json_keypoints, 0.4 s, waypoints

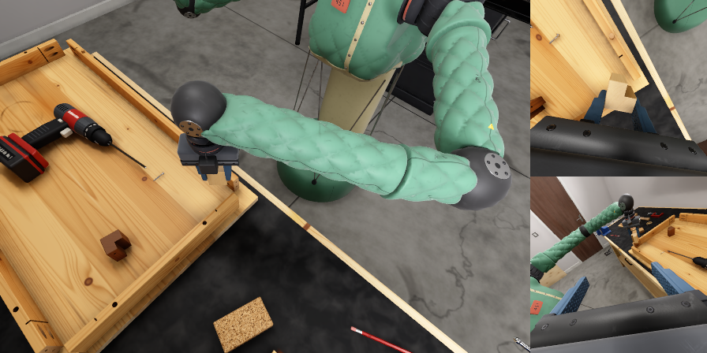R 565 -337 369, 29 89 -36, 91 -38 -18, 110. L 831 100 146, -3 -1 -100, -68 73 1, 41. Camera 1017 389 689, -40 -32 -86, -67 74 3
{"right": {"points": [529.6, -443.0, 411.5, 505.8, -312.1, 380.7, 623.9, -360.9, 356.7]}, "left": {"points": [835.3, 101.3, 266.0, 810.6, 122.5, 146.5, 852.3, 77.9, 145.6]}}

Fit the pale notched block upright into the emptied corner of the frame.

{"right": {"points": [529.2, -442.8, 412.0, 505.3, -312.0, 381.1, 623.4, -360.7, 357.0]}, "left": {"points": [823.1, 120.3, 263.3, 813.6, 130.3, 143.6, 819.8, 109.9, 143.3]}}
